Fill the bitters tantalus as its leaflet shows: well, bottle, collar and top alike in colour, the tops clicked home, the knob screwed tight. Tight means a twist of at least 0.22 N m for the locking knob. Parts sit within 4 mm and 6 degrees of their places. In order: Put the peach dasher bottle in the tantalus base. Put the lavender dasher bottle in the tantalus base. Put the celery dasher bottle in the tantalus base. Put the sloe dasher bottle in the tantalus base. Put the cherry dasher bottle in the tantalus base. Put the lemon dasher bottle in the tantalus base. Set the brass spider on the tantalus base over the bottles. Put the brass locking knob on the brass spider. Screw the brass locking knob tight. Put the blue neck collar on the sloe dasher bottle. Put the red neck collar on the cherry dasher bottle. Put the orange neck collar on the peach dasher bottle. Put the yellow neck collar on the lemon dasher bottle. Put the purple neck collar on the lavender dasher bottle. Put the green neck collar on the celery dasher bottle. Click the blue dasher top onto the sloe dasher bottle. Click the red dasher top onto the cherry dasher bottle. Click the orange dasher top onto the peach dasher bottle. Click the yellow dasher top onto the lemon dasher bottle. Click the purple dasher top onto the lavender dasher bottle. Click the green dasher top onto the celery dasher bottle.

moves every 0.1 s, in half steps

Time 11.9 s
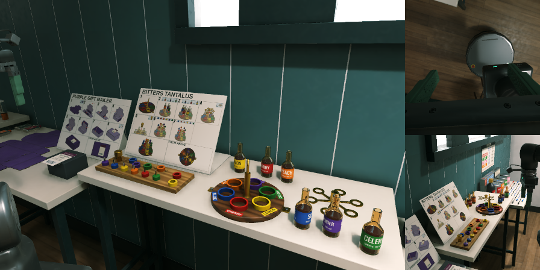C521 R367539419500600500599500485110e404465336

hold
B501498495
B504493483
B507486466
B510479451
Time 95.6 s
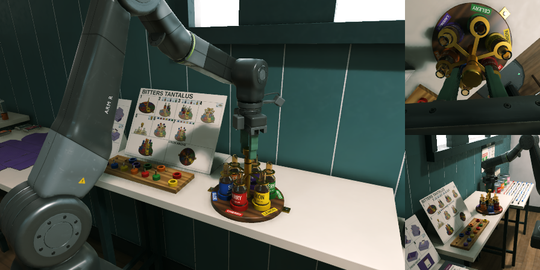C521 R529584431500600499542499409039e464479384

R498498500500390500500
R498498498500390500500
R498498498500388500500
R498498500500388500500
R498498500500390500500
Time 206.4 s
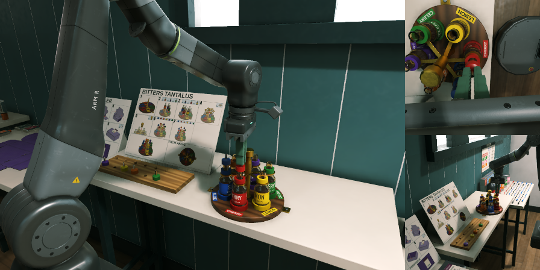C521 R522584417500600500457500410005e458473375

R498516498
R498514500
hold
hold
R498490498
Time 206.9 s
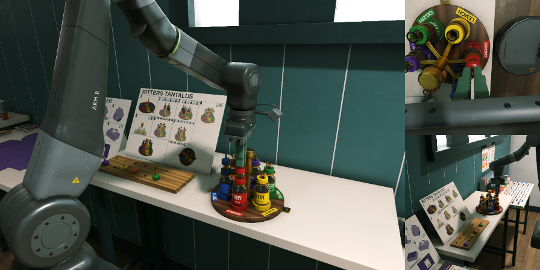C521 R522585417500600500457500410005e458474376

R498470498
R498452498
R498448500
R498460500
R498476500
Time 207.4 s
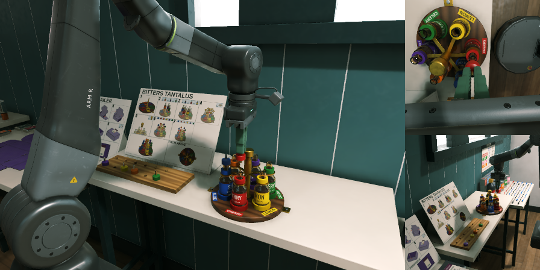C521 R522575417500600500457500410005e455472372

hold
R500496498
hold
R498498500
R498502500
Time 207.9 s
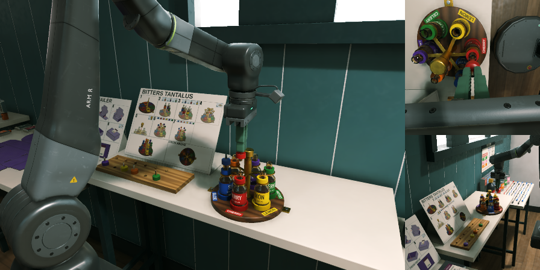C521 R522574417500600500457500410005e454471372

R498516500
R498532498
R498540498
R498538498
R498530500
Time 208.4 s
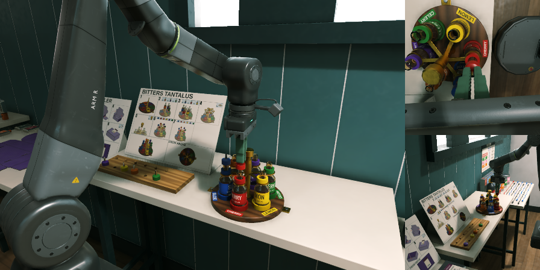C521 R522583417500600500457500410005e457473374

R498522500
R498516500
R498514498
hold
hold
hold
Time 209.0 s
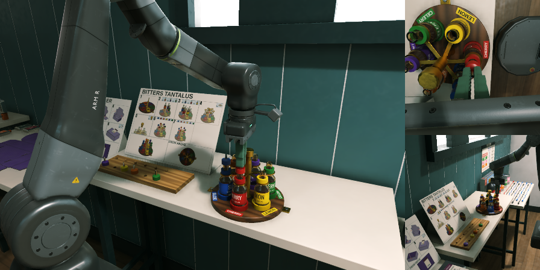C521 R522585417500600500457500410005e458474376

R498520498
R498528498
R498532498
R498532498
R498532498
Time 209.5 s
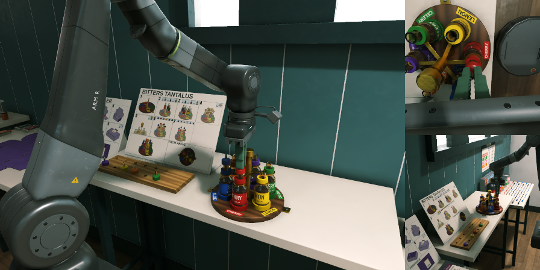C521 R522586417501600501457501410006e459474376

R498530498
R498516498
R498502498
R500496498
R500494500
R498498500
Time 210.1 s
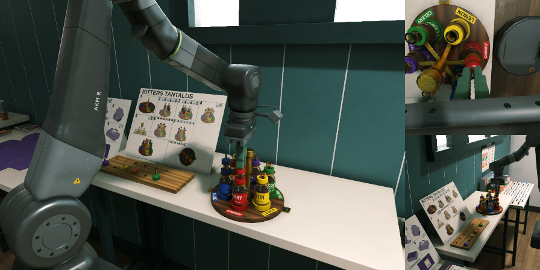C521 R522586417500600500457500410006e459474376

R498502500
R498502498
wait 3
R498500498500500500514
hold
hold
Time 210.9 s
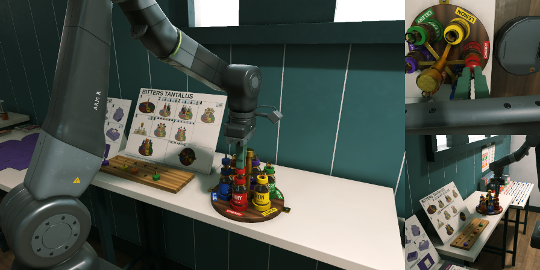C521 R522586417500600500457500410006e459474376

hold
R498500500
hold
R496488500
R492466501
